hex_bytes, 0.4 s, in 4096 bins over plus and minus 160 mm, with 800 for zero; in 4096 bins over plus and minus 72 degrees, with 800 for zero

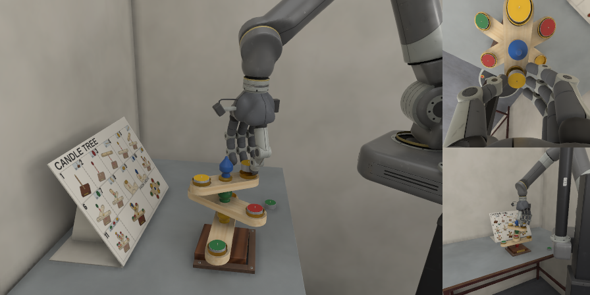R 78 294 715, -2 100 4, -37 -5 93, 35, tips 0 -29 176, 30 27 178, 0 29 179, -30 27 178. Base. Camera 544, 1 34 94, 100 -3 0

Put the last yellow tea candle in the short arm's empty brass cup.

8067EE853800800800DEB8007F27FA800800800800800800800800800800800800
